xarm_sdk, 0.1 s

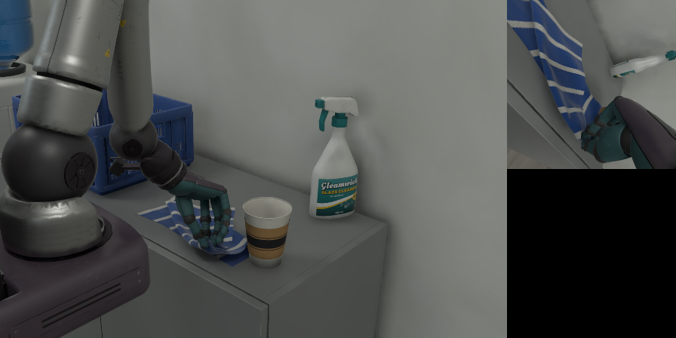R 346 8 57, -5 -41 -91, 100 5 -7, 0, tips 15 37 125, 21 49 125, 4 47 126, -13 47 122, -27 49 109. Camera -257 -625 544, 70 61 -37, 67 -75 2
arm.set_servo_cartesian([345.5, 8.4, 56.8, -175.4, 24.0, 94.9])
arm.set_gripper_position(0)
arm.move_thumb(15.2, 36.6, 125.2)
arm.move_index(21.4, 48.7, 125.0)
arm.move_middle(4.0, 46.7, 125.6)
arm.move_ring(-12.9, 47.2, 121.9)
arm.move_little(-27.2, 48.7, 109.1)

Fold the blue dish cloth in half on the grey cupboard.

arm.set_servo_cartesian([340.1, 4.1, 34.4, -175.4, 23.9, 94.8])
arm.move_thumb(16.6, 55.1, 119.3)
arm.move_index(20.2, 39.6, 121.1)
arm.move_middle(4.6, 43.0, 123.7)
arm.move_ring(-12.9, 47.5, 121.8)
arm.move_little(-27.5, 49.4, 109.1)
